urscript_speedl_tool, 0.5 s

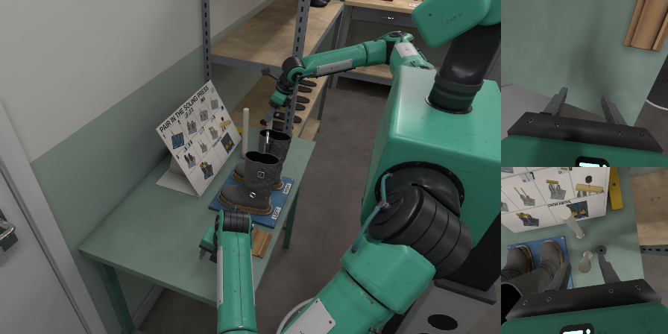R 106 683 1172, -31 94 11, 35 0 94, 54. L -66 830 598, -25 95 18, 91 30 -30, 67. Base. Camera 906, 3 63 78, 100 -4 0

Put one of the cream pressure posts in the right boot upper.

speedl(in_tool([0.000, 0.001, -0.001, 0.00, -0.01, 0.00]), a=5) # right
rq_move(255) # right
speedl(in_tool([0.000, 0.000, 0.000, 0.00, 0.00, 0.00]), a=5) # left
rq_move(100) # left
set_base([0.000, 0.000, 0.000])
